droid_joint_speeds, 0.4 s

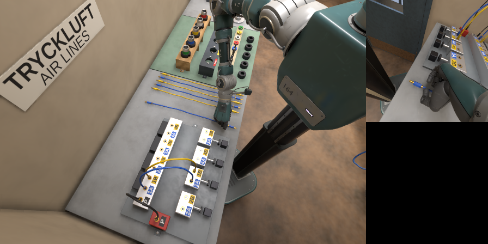R joints -22 72 -62 118 -18 -10 62, 80 -166 24, -28 16 -95, 70 70 -9, 7, tips 17 31 107, 18 63 108, 6 43 74, -10 40 66, -21 39 59. Torso joints 908. Base. Camera 476 132 821, -20 -43 -88, -92 40 2

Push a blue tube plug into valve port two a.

[-0.02, 0.00, 0.02, -0.07, 0.04, 0.14, 0.05, 0.92, 0.000, 0.000, 0.000, 0.000, 0.000, 0.000, 0.000, 0.000, 0.000, 0.000, 0.000, 0.000, 0.000, 0.000, 0.000, 0.000, 0.000, 0.000, 0.000]
